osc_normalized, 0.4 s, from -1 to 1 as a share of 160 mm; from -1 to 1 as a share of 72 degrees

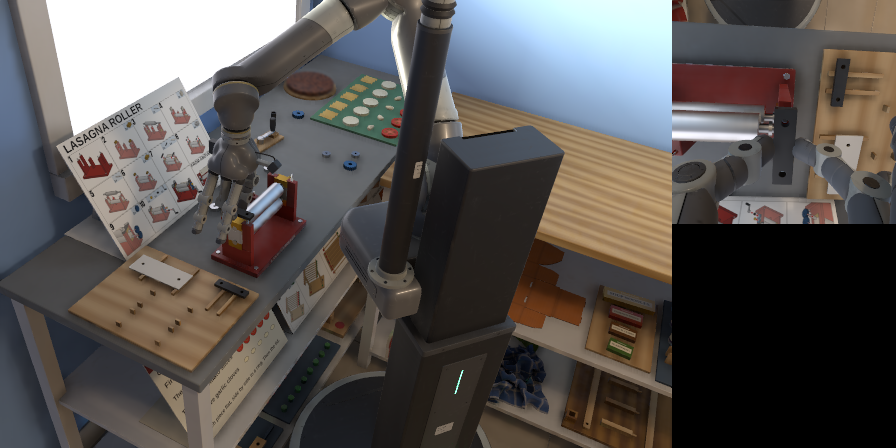R 264 372 1029, -1 1 -100, -65 76 2, 14, tips 0 -20 175, 30 104 173, 0 17 178, -30 104 173. Base. Camera -822 657 1870, 71 -35 -62, -38 -92 8

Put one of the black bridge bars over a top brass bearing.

[-0.001, -0.003, -0.024, 0.000, 0.000, 0.000, 1.00, 0.000, 0.000, 0.000, 0.000, 0.000, 0.000, 0.000, 0.000, 0.000, 0.000, 0.000, 0.000, 0.000, 0.000, 0.000]
